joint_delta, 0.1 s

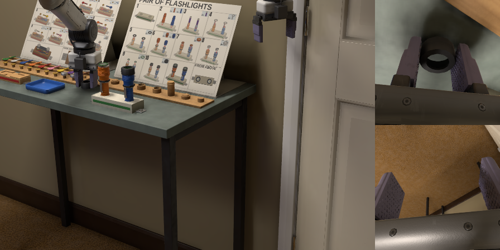R joints -48 3 0 132 0 -84 0, 104 -251 207, 0 -3 -100, 4 -100 3, 94. L joints 25 27 -65 58 44 -54 0, 421 261 26, 0 1 -100, -55 -83 -1, 39. Torso joints 760. Base. Camera -1505 541 609, 89 -29 -36, -31 -95 -1

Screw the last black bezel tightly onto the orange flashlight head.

L478530533579480461626490 B500500500
